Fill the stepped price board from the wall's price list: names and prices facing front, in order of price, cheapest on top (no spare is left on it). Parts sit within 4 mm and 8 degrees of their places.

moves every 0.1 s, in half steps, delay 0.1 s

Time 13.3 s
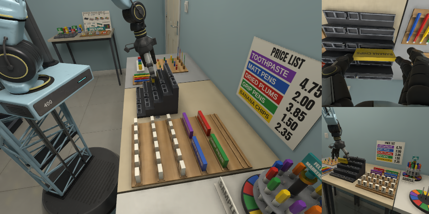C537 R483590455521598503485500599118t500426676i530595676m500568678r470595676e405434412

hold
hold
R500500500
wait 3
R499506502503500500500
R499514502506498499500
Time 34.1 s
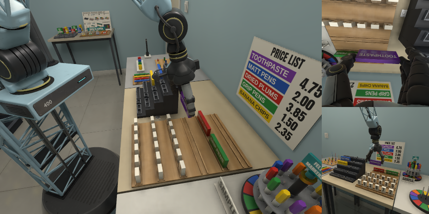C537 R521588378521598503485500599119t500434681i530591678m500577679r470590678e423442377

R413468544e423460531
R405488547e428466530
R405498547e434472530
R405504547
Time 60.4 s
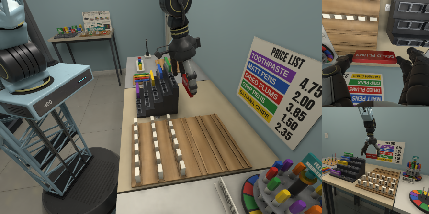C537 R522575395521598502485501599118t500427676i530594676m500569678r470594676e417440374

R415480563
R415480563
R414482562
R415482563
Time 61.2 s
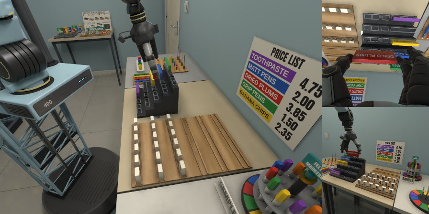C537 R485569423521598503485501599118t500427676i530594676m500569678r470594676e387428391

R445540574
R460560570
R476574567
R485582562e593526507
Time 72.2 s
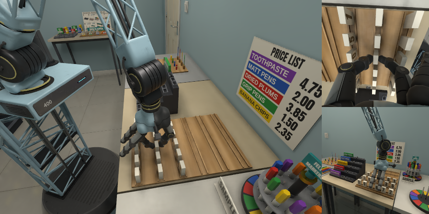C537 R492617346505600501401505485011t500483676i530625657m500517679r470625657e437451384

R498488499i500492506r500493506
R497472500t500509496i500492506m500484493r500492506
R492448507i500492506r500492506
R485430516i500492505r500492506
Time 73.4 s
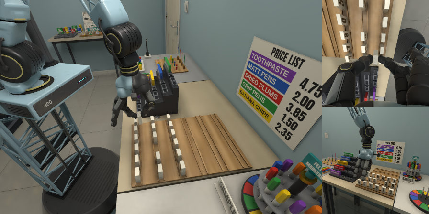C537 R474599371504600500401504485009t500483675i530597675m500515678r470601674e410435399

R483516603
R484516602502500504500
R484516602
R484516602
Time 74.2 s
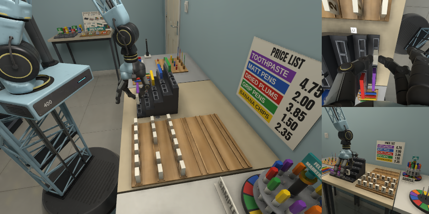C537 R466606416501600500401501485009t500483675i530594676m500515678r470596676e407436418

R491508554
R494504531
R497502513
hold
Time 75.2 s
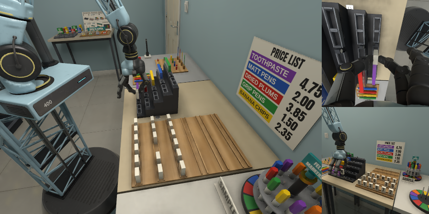C537 R464608429501600500401501485009t500483675i530594676m500515678r470596676e407437424

R500520497502500497500e511508511
R500522497501500496500e515508509
R501518496e514508508
R500516497501500498500e513508510
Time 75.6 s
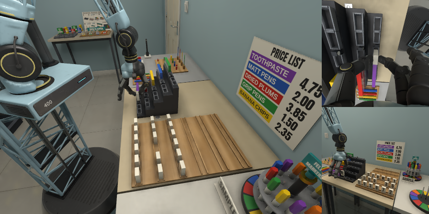C537 R464611428503600501401503485009t500483675i530594676m500515678r470596676e409439426

R500516500e511508511
R500512500e510508510
R498512499e509508512
R500510500e509506512
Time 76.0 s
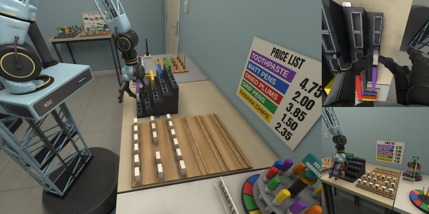C537 R464614428504600501401504485009t500483675i530594676m500515678r470596676e412441428

R499508502e505506509
R500504500
hold
hold
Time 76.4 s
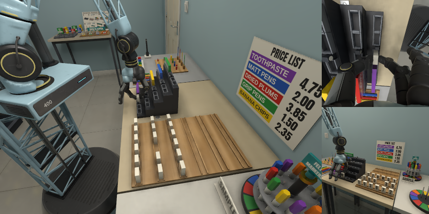C537 R464616428504600501401504485009t500483675i530594676m500515678r470596676e413442430

hold
R497500500t500506498m500487495r500499501
Rt500502499m500496498r500499500e497500510
Rt500499500m500501500r500500499
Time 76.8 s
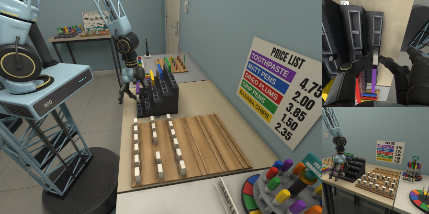C537 R464616428504600501401504485009t500483675i530594676m500515678r470596676e413442430

Rr500501500
R498500499t500499500e497502508
Rt500499500m500501500
R497498500t500497500m500503500r500499500
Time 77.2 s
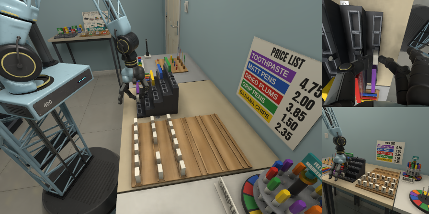C537 R463616428504600501401504485012t500482676i530594676m500517678r470597676e412442432

R498494499t500494500i500510495m500505500r500509495
R501484498i500517491r500516491
R501472496t500497500i500517491m500502500r500522486
R503458480i500516490r500516489
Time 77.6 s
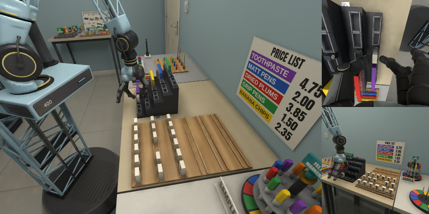C537 R463614428504600501401504485022t500477676i530606671m500522678r470607670e410441432

R505450458i500514489r500513490
R511460430i500512491
R517478407r500505496
R524494397i500504497
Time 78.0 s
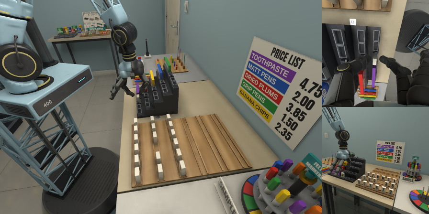C537 R465605417504600502401504485022t500476676i530622659m500522678r470623659e404436426

R533500399498500499500i500501499r500501499
R547506407
R561508416
R577512428i500503497
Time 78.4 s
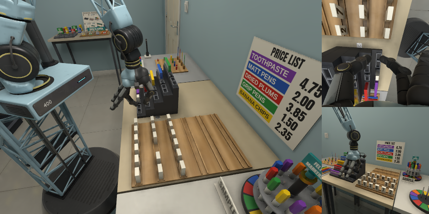C537 R474605395504600502401504485022t500476676i530622659m500522678r470624658e411437417

R585512437
R590514443
R589514448498500499500
R583512453
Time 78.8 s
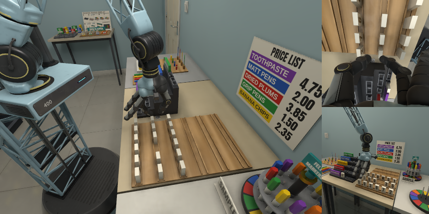C537 R492608382503600501401504485022t500476676i530622659m500522678r470624657e426445414

R572510460
R551506471
R529504485
R513500493
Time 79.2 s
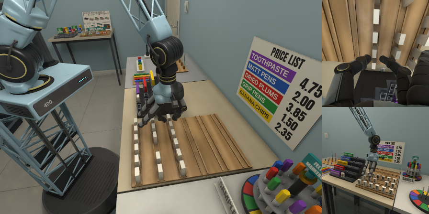C537 R506610374503600501401503485022t500476676i530622659m500522678r470624657e438452412

hold
hold
R499500502498500499500
hold
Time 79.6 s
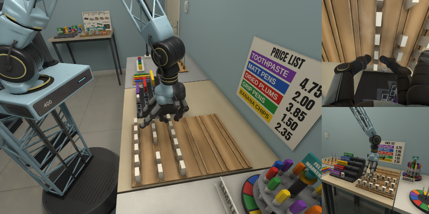C537 R507610373504600501401504485022t500476676i530622659m500522678r470624657e439453411

hold
hold
R498510499501500498500
R498522499
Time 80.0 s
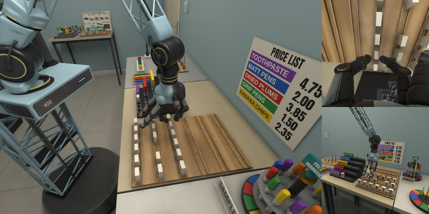C537 R507610374505600500401505485022t500476676i530622659m500522678r470624657e439453412

R500528497
R500528500
R500520500
R498512499
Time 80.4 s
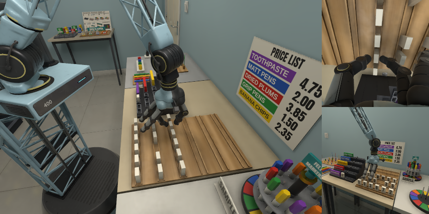C537 R507616373505600501401505485022t500476676i530623659m500522678r470624657e442455410

R500506500
hold
R500500500
hold
Rt500501500i500502498m500497500
Rt500505500m500494500
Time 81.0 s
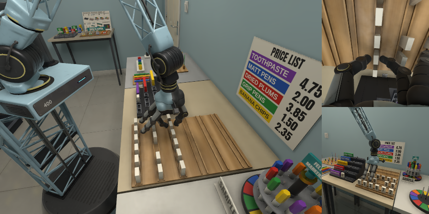C537 R507617373505600501401505485022t500476676i530623659m500522678r470624657e443456410

hold
Rm500494499
Rt500505500m500494499
Rt500499500m500499499
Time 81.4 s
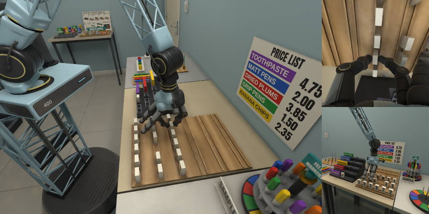C537 R507617373505600501401505485013t500480676i530622660m500517678r470624657e443456410

Rt500503499i500502498m500494498r500499501
Rt500506497i500499501m500488495r500493505
R500498500t500510496i500494505m500485494r500493506
R500486500i500492506r500492506
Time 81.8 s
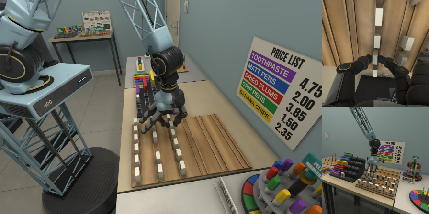C537 R507617373505600501401505485011t500481676i530621661m500515678r470623659e443456410

R497468500i500491507r500492506
R489444507i500493505r500492506
R478428516i500493504r500492505
R455432531i500496502r500492505
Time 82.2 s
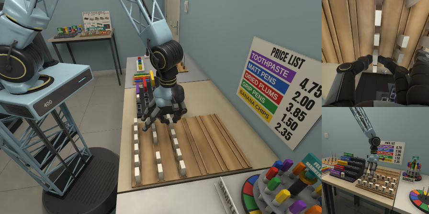C537 R506611374505600501401505485009t500482675i530612668m500514678r470613666e438452411

R436450546500500503500i500495503r500492505
R423476557i500493504r500492505
R415496563499500504500r500492505
R411506565
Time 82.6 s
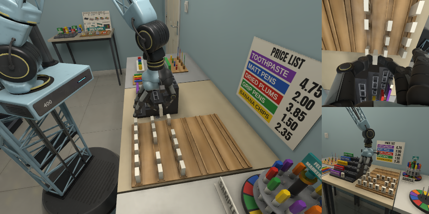C537 R493600383505600501401505485009t500482675i530605672m500514678r470603672e422442415

R414510568499500504500i500496502
R422514574
R433520580
R448524579500500503500
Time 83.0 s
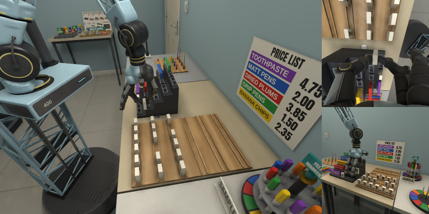C537 R475602398503600500401503485009t500482675i530599675m500514678r470598676e410438420

R465524571502500504500i500498501r500500499
R480520555
R491514534
R496506515r500497501
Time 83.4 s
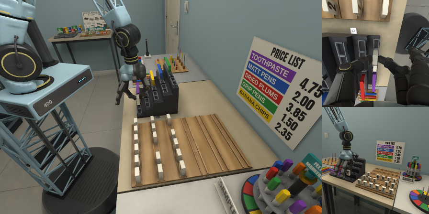C537 R466607414501600500401501485009t500482675i530597676m500514678r470597675e407438426

hold
hold
hold
hold
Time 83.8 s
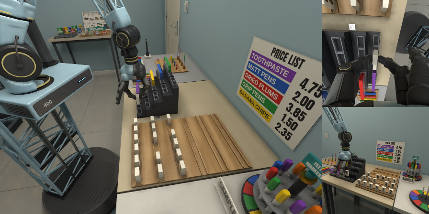C537 R466608415501600501401501485009t500482675i530597676m500514678r470595676e408438427

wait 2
R500510500501500496500
R498520499501502493500
R497524498501502493500
R498520499
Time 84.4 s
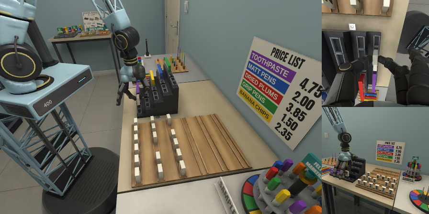C537 R466610415504600501401504486009t500482675i530597676m500514678r470595676e409439426

R500516500
R500514500
R500514500
R500512500
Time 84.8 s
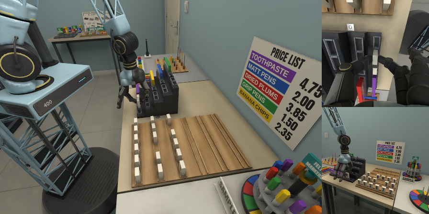C537 R466614415505600501401505486009t500482675i530597676m500514678r470595676e413440426

R501510498
R500508500
R500504500
hold
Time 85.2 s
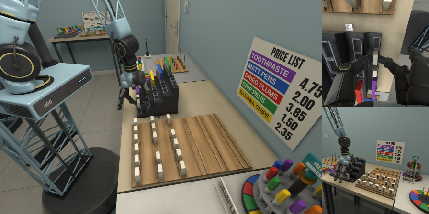C537 R466616415505600501401505486009t500482675i530597676m500514678r470595676e415442426

hold
R498500499t500504499m500493498
Rt500501500m500499500
Rt500499500m500501500
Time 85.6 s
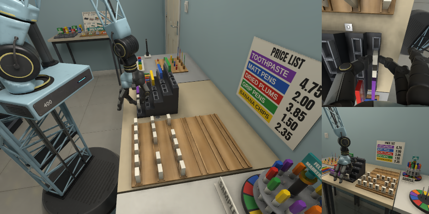C537 R466616415505600501401505486010t500482675i530597676m500515678r470595676e416442426

hold
R498500499t500499499m500500499
Rt500498500m500501500
R498498499t500495500m500504500
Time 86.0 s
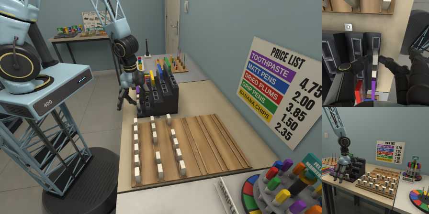C537 R465616415505600501401506486013t500481675i530597676m500517678r470595676e415441425

R500494500t500495500
R500486500t500495500m500502500
R500478497t500496500
R499474482
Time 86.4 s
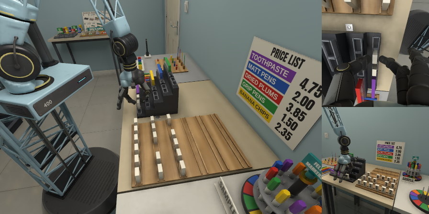C537 R465614415505600501401506486020t500477675i530597676m500520678r470595676e414441425

R502472458t500500501i500513492m500501500r500514493
R504480432t500501501i500517490m500502500r500520489
R505492415i500516490r500522487e511494450
R507500407499498502500i500516489r500516489
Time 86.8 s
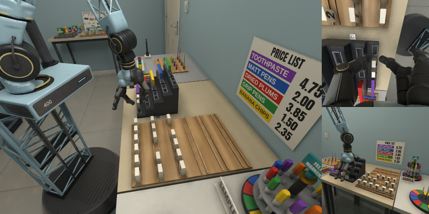C537 R466609404505600501401506486022t500476676i530609669m500521678r470609669e410438421

R507502407i500512491r500511491
R506504418i500509492r500507494
R504504432498500499500
R503502451
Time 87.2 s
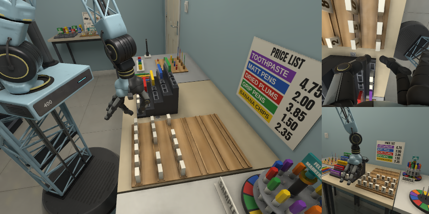C537 R467610386505600501401505485022t500476676i530622659m500522678r470623659e415438410

R502502471i500502498r500501499
R501502488
R500500497
hold
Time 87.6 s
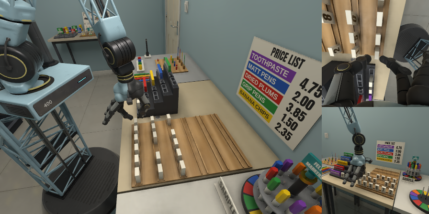C537 R468610380505600501401505485022t500476676i530624657m500522678r470624657e417439406

hold
hold
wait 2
R498512499
R498522499
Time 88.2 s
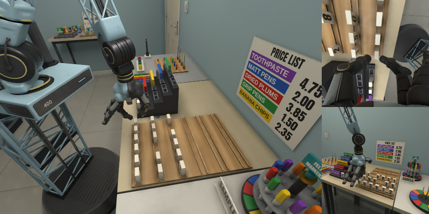C537 R467610380505600501401505485022t500476676i530624657m500522678r470624657e417438407

R501528498
R501526498
R498520499
R500512500
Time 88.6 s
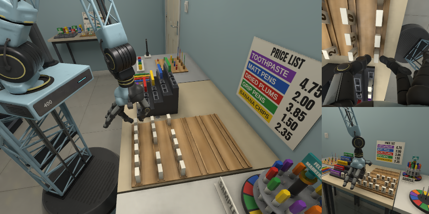C537 R467616380505600501401505485022t500476676i530624657m500522678r470624657e422441405

hold
hold
hold
R498500499t500502500m500498500
Rt500505500m500495500
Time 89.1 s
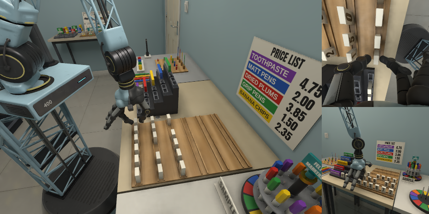C537 R467617380505600501401505485022t500476676i530624657m500522678r470624657e424442404

R500500500m500495500
Rt500505500m500494500
Rt500505500m500494500
Rt500505500m500498500
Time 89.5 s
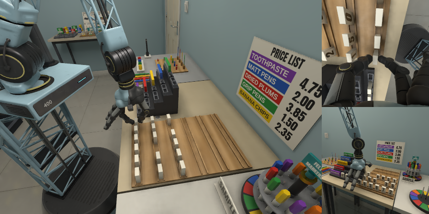C537 R467617380505600501401505485012t500481676i530624657m500517679r470624657e424442404

Rt500502499i500499501m500495498
Rt500505497i500496503m500489495r500495505
Rt500508496i500493506m500483492r500493506
Ri500492506m500485493r500493506
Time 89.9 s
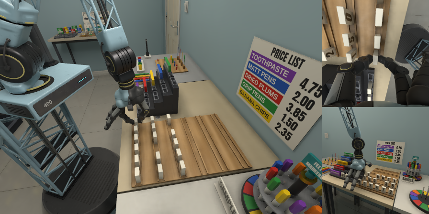C537 R467617380505600501401505485010t500482676i530622658m500516678r470623659e424442404

R500498500t500509497i500492506m500485494r500492506
R500488500i500492506r500492506
R500478503i500492505r500492506
R501468521499500502500i500492505r500492505
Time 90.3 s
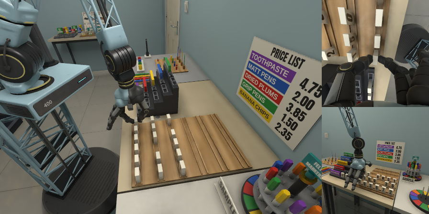C537 R467616380505600501401505485009t500483675i530613666m500515678r470613666e423442404

R500466543i500492505r500492505
R500472566499500504500i500493504r500493504e464486540
R500482578499500504500i500493504r500493504
R503490578499500504500i500493504r500494503
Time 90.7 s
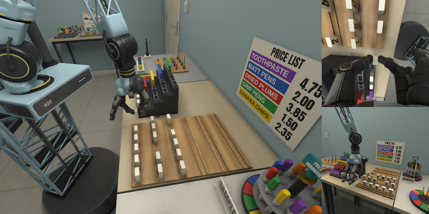C537 R467609391503600500401503485009t500483675i530604671m500515678r470604672e415438412

R502494572499500504500
R501496551i500494503r500496502
R501498531
R501498516502500501500r500496501
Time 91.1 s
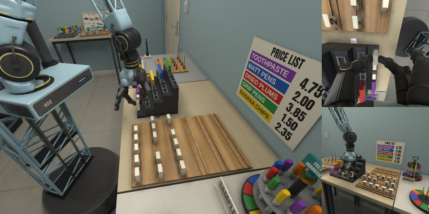C537 R468608404501600499401501485009t500483675i530597675m500515678r470599675e411438421

hold
hold
R500500500
hold
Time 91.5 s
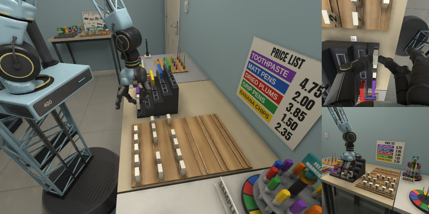C537 R468608405501600500401500485009t500483675i530595676m500515678r470595676e411438422

hold
hold
R497510500502500494500
R496520502504500488500
R496522499503502490500
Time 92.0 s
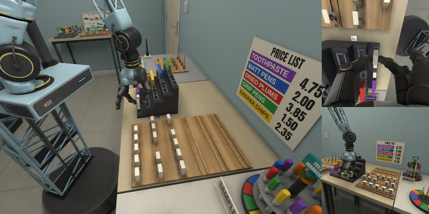C537 R468609406502600500401502485009t500483675i530595676m500515678r470595676e411438421

R497520498
R500518500501500498500
R500514500
R498512499
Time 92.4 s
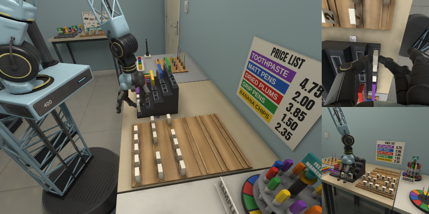C537 R467613406507600502401507486009t500483675i530595676m500515678r470595676e415439418

R499512502
R500510500
R500508500
hold
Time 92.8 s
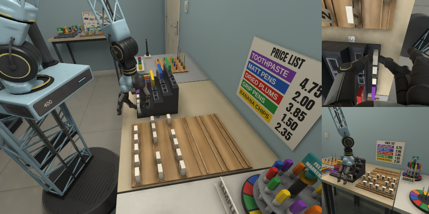C537 R467616406507600502401507486009t500483675i530595676m500515678r470595676e418441417

R500502500
hold
hold
Rt500504498m500492497
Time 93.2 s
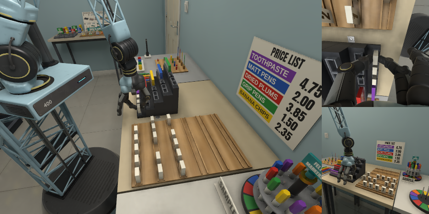C537 R467617406507600502401507486009t500483675i530595676m500515678r470595676e418441417

R498500499t500499500m500499500
Rm500501500
hold
Rt500499500m500501500
R497500500i500502499m500501500r500502499
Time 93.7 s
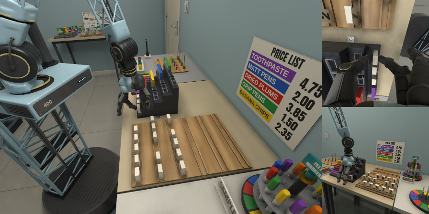C537 R467616406507600502401507486012t500482675i530595676m500517678r470595676e418441417

R497498500t500495500m500505500
R500494500t500495500
R501486498t500496500i500507496r500507497
R499476494i500511495m500501500r500511495
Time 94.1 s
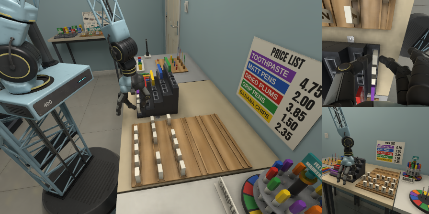C537 R467616406507600502401507486018t500479675i530597675m500520678r470596675e417440417

R501470476i500511495r500511494
R505470451i500514491r500514491
R508482425i500514490r500515490
R508492405499500502500i500513490r500512491
